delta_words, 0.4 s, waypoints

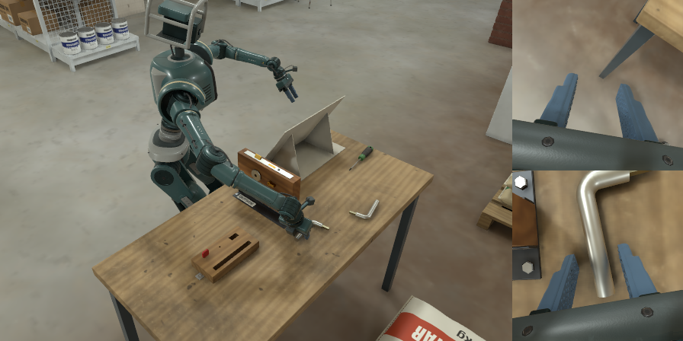R 162 1116 1096, 25 90 35, 82 -1 -57, 44. L 200 1043 2016, 53 81 -23, -39 0 -92, 43. Base. Camera 1131, 0 60 80, 100 0 0

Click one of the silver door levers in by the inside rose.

R left 1 tipright 1 close 1 L right 3 down 1 near 2 tipaway 0 B500500501
